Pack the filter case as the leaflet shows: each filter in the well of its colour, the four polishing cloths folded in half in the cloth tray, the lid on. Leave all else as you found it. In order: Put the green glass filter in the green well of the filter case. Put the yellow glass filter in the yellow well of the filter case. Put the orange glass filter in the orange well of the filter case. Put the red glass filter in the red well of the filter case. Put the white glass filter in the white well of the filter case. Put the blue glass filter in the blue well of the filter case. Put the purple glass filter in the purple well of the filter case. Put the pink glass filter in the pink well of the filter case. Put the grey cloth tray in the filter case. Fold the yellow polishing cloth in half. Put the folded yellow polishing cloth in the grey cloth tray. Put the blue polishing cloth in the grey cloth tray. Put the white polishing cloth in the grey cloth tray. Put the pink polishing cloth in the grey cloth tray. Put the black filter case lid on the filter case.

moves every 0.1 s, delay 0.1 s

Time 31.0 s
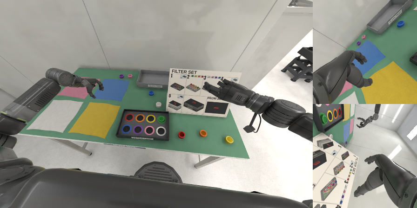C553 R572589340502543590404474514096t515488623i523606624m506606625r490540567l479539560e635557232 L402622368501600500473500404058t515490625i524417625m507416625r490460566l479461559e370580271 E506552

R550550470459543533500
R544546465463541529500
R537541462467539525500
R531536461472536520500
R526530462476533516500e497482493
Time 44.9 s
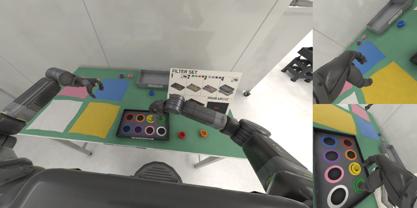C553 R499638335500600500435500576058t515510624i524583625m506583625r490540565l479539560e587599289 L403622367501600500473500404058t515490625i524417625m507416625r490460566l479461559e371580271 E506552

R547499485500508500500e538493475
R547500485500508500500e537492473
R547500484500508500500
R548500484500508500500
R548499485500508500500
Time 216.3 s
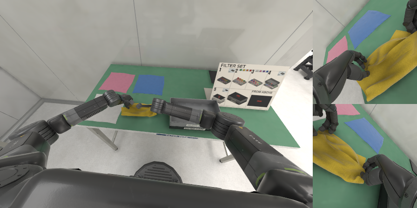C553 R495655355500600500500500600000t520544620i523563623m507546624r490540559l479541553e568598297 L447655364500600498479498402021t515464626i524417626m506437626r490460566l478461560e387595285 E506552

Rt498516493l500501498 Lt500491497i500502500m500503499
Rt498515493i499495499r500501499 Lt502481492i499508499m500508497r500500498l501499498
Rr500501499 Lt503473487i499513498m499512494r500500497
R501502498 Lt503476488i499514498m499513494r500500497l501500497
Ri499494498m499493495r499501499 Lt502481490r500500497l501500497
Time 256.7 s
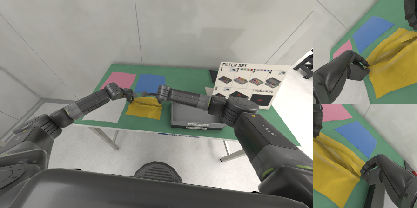C553 R503642364500600499502501600000t515543623i523554625m506550625r490540562l479539556e573583303 L451645368500600500481499402000t519456622i525443626m504453622r490457556l478458551e389592290 E506552

R496501483t499474501i500522501m500524501r500500502 L499503490t496527502i499484499m502471503r500502509l501502508
R495502478m500517500r500500502l500500502 L498501485t496528503i500481500m502474502
R496502474m500508499r500500502 L496498481t499515501i500489500m501488500
R496502473t501497500 L495497478t500504500i500496500m500497500r500500502
R497502474e503504497 L494496479499500500500m500501500r500500501
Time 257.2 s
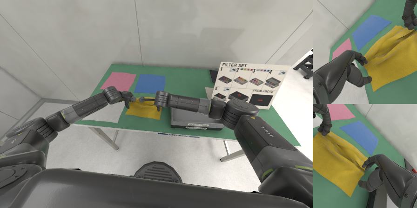C553 R500644354500600499502501600044t514517624i523577626m506576626r490540566l479539559e574585302 L450646362500600500482500402046t515484624i524423625m507422625r490460565l479460559e387593286 E506552

R497502477e503502498 L495496481
R498501482 L497496486
R499501488 L498497490
R500500494500499500500
hold
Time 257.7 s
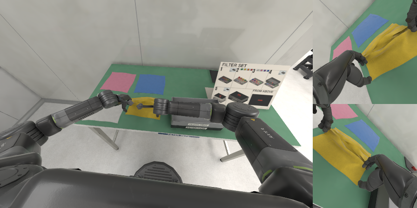C553 R499645346500600499502501600046t515516624i523577626m506577625r490540566l479539560e575587301 L448645355500600499481499402045t515483624i524423625m507423625r490460566l479460559e382591282 E506552

hold
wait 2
R501502500500501500500 L501502500500501500500
R501506500 L500506501500502500500
R501512501499502500500 L500512502500503500500
R501515502500502501500 L500515503501503500500
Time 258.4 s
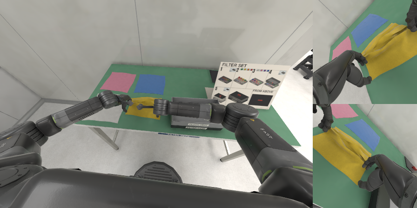C553 R499646346500600499502501600046t515516624i523577626m506577625r490540566l479539560e575588301 L448646355500600498480498402045t515483624i524423625m507423625r490460566l479460559e382591281 E506552

R500514502500502501500 L501514502
R501511500 L501511501
R501508500500501500500 L501509500500501500500
R501508499 L500508499
R500507499 L501506499500500500500
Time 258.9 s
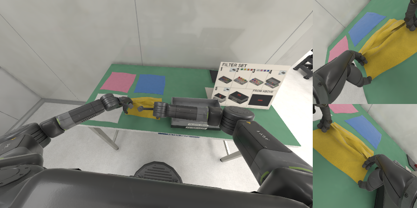C553 R499652347500600498505502600046t515516624i523577626m506577625r490540566l479539560e574591299 L447653356500600499477499403045t515483624i524423625m507423625r490460566l479460559e383593281 E506552

R500505499 L501505499
R501503499
L501501499
hold
Rm501500500
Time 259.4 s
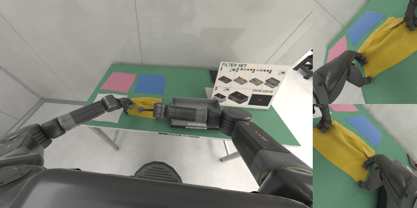C553 R499655347500600499505501600045t515516624i523576626m506577625r490540566l479539560e573592299 L447655357500600500477500403045t515483624i524423625m507423625r490460566l479460559e384594281 E506552

hold
Rt500506500i500495499m500496500 Lt500495500i500505500m500505500
Rt500505500i500494499
Rt500505500i500495500m500496500 Li500505500
Rt500504500i500497500m500496500 Lt500496500i500506500m500505500
Ri500496500 Lt500496500i500506500m500505500
Rt500504500m500500501 Lt500496500i500507499m500505500
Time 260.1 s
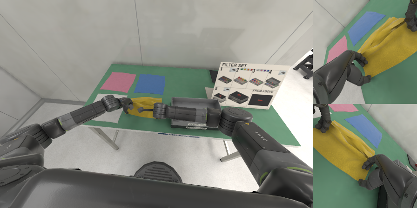C553 R499655347500600499505501600036t515522624i523571625m506575625r490540566l479539560e573592299 L447655357500600500477500403036t515478624i524425626m507429625r490460566l479460559e384594281 E506552

Rt500504500i500496500 Lt500496500i500501499m500505500
Rt500504500i500497500 Lt500496500m500505500
Rt500504500i500496500 Lt500496500m500505500
Rt500504500i500496500 Lt500495500m500505500
Rt500504500i500496500 Lt500495500m500503500
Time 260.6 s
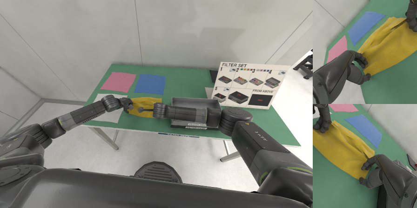C553 R499655347500600499505501600028t515527624i523565625m506575625r490540566l479539560e573592299 L447655357500600500477500403027t515473624i524427625m507435626r490460566l479460559e384594281 E506552

Rt500504500i500496500 Lt500496500m500500499
Rt500504500i500496500 Lt500495500
Rt500504500i500496500
Rt500505500i500496500 Lt500495499
Rt500505500i500496500 Lt500495499m500499500
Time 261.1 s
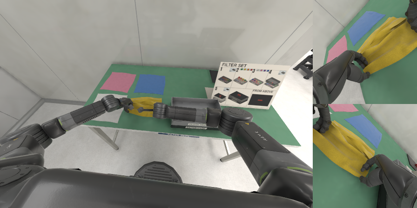C553 R499655347500600499505501600020t515532625i523559625m506576625r490540566l479539560e573592299 L448655357500600499477499403021t515468625i524427625m507435625r490460566l479460559e384594281 E506552

Rt500505500i500496500m500499500 Li500499500
Rt500506500i500495500 Lt500496500
Rt500506499i500495500 Lt500497500
R501502499i500495500m500499500 Lt500496500
Rt500502499i500495499 Lt500496500
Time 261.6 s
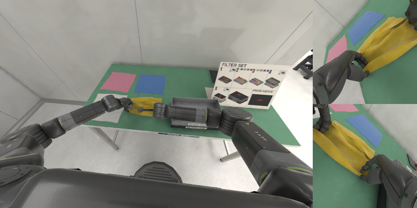C553 R499654347500600499505501600012t515537625i524552626m506577626r490540566l479539560e573592299 L448655357500600499477499403018t515463625i524426625m507435625r490460566l479460559e384594281 E506552

Rt500507498i499498499m500498499 Lt500495500
Rt501512496i498497498m500495499r500500497l500500498 Lt500494499
Rt501514496i498496498m500495499l501500497 Li500501500m499501500
Rr500500497 Lt501490497i499504500m499503500r500500498l500500499
Rr500500497l501501497 Lt501487496i499505500m500505499r500500497l500500497
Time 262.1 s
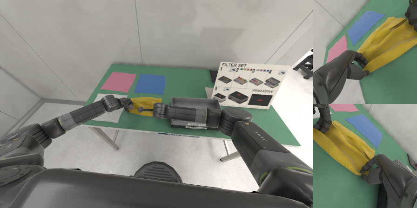C553 R499655347500600499505501600008t514540624i524552626m506573625r490540564l479539558e573592299 L448655357500600499477499403016t515462625i524426625m506434625r490460566l479460559e384594281 E506552

Ri499493498r500500497 Lt501489496m500504499r500500497l501500497
Rt503511497m500499500r500500497l500500498 Li500504499m500503499r500500497
Rr500500497l500500498 Lt500496498m500503499r500500497l501499498
Rt503510497m500499500l500500498 Lt500497499r500500497l500500498
Ri498494498m500499500r500501498l500501498 Lr500500497l500500498
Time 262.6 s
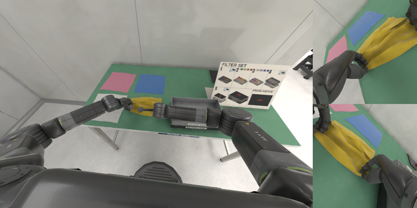C553 R499655347499600499505501600003t512543624i525551626m506571624r490540559l479540554e573592299 L448655357500600499477499403001t516451622i523432625m506437624r490460562l479460556e384594281 E506552

Rr500501498l500501498 Lr500499497l500500498
Ri498494498m500499500 Ll500499498
Rt504507498r499501499l500501499 Lr500499498l500499498
Rm500499500 Lr500499498
Ri498494498r500501499 Ll500499499
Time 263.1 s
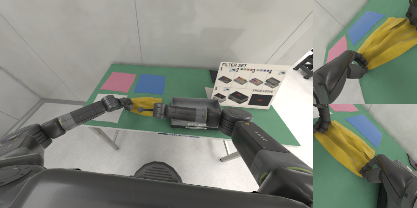C553 R499655347499600499505501600000t512548623i524551626m506570624r490541557l478541551e573592299 L448655357500600499477499403001t517450622i523432624m506437624r490459557l478459552e384594281 E506552

Rm500499500r500502499 Lr500499499l500499499
Ri498494498 Lr499499499
Rt503504499
Rm500498500
Rt503505498i498495498 Lt499496499i500502500m500504499
Rt504513494i497491496m500494498r500500501l500500501 Lt500488495i499506499m499508497r500500501l501501501
Rt505520489i496487494m500490496 L500500499t502481490i499510498m499512495
Lt502481490r500499500
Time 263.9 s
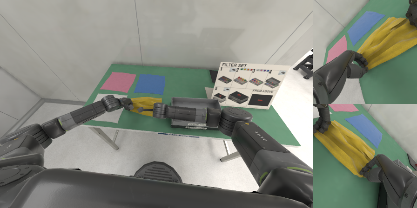C553 R499655347500600499505501600000t513552621i523548625m506569624r490543556l478542551e573592299 L448655357500600499477499403000t517449622i523433625m506438625r490458556l478458551e384594281 E506552

R502500498t506518491m500491497r500500499l500500499 Ll500499499
R502499499i499486494 Li499509497
L501499499m500511495
R502499499 Lt501482490
Rt506518491m500491497
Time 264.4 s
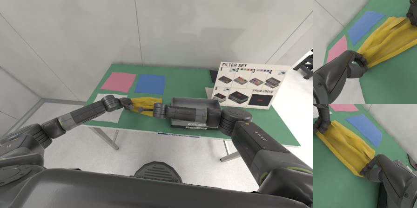C553 R499655347500600498505502600000t512554621i523545624m506568624r490543556l478542551e573592299 L448655357500600499477499403000t517447621i524434624m506439624r490457556l478458551e384594281 E506552

Ri495490495 L500499499
R501499499 L500498499
hold
Rt506518491m499491497
hold
L501499499
Rt506519491
R501499499 L501498499
R501497499 L501497499
R501496499m500490496 L501496499
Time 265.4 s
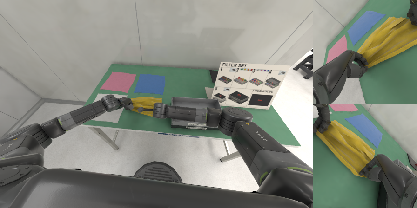C553 R499654347500600498505502600000t512555621i524545624m506568624r490543556l478542551e573592299 L448655356500600499477499403000t517447621i524434624m506440624r490457556l478458551e384594281 E506552

R501495500t506519490 L500495499
R501493500t506521490i495489495m500489496 L500492500
R501488501e501492504 L501488500
R501484502e501489506 L501483501
R501481503 L501481501
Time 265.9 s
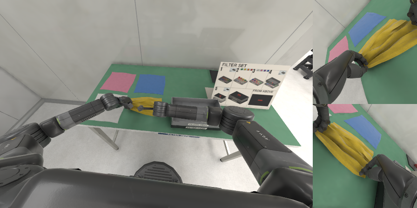C553 R499651347500600498505502600000t512555621i524544623m506568625r490543556l478542551e573591299 L448651357500600499477499403000t517447621i524434624m506440624r490457556l478458551e383593281 E506552

R501481503 L501481501
R501481503 L501481501
R501484503 L501484501
R501490501 L501491500
L501496499
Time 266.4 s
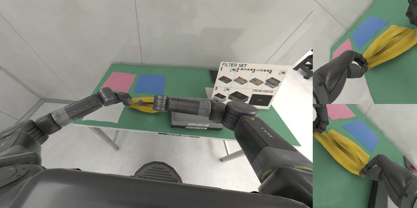C553 R499643349500600498505502600000t512555621i524544623m506568625r490543556l478542551e574586302 L447643358500600499477499403000t517447621i524434624m506440624r490457556l478458551e382590282 E506552

R501499499
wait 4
R501499500
hold
hold
R501499499
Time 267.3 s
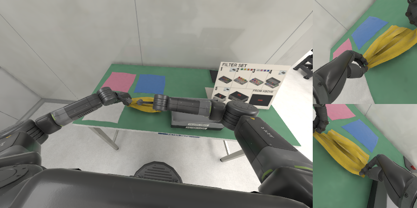C553 R499642349500600498505502600000t512555621i524544623m506568625r490543556l478542551e574586302 L447643358500600499477499403000t517447621i524434624m506440624r490457556l478458551e382590283 E506552

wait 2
R501496499 L501495500
R501491500 L502490500
R502482503 L502482502
R502474504 L501474503e498488507
R502467506 L501467504
R503464506 L501463504
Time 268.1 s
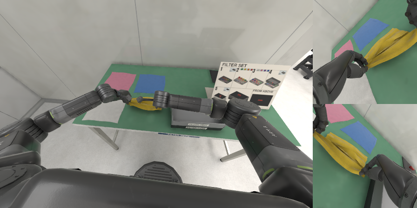C553 R500637351500600498505502600000t512555621i524544623m506568625r490543556l478542551e575583303 L448637359500600499477499403000t517447621i524434624m506440624r490457556l478458551e382587284 E506552

R503462506e502479507 L503462504
R503462505e502478507 L503461504
R503462504e501479506 L503461502
R504462502e502481505 L504461500
R505459500e504479504 L505459498
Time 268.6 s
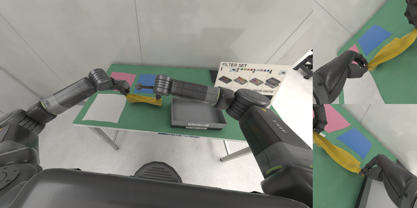C553 R501619354500600498505502600000t512555621i524544623m506568625r490543556l478542551e576574306 L448619361500600499477499403000t517447621i524434624m506440624r490457556l478458551e382581288 E506552

R506459497 L506459495
R507457495 L506457494
R508458493 L508458492
R508458492 L508458491
R508459491 L509458490
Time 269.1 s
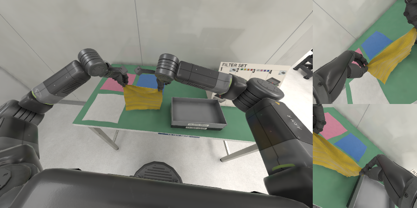C553 R503598353500600499505501600000t512555621i524544623m506568625r490543556l478542551e578564307 L451598359500600499477499403000t517447621i524434624m506440624r490457556l478458551e383575294 E506552

R510459491e507477500 L510458489
R513460490 L513460489
R520465490500499500500 L520465488
R528471489 L528471487500499500500
R535480489500498500500 L535480486500498501500e525486523
